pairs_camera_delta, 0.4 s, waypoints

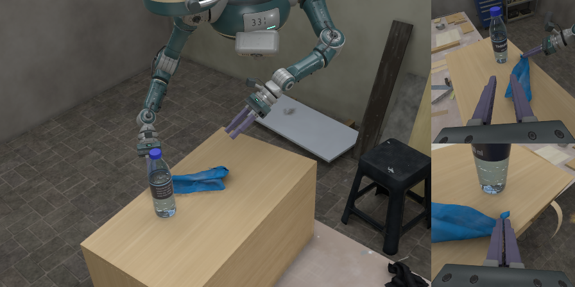R -209 134 1777, 14 96 -23, -99 13 -5, 2. L 49 -35 1652, -70 71 9, -42 -51 75, 26. Camera 1549, -8 -80 -59

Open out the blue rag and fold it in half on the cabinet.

R: position x=+0 y=+0 z=+0 grip=+2 | L: position x=-10 y=-1 z=-5 rotation rx=+0.0 ry=+0.8 rz=+1.5
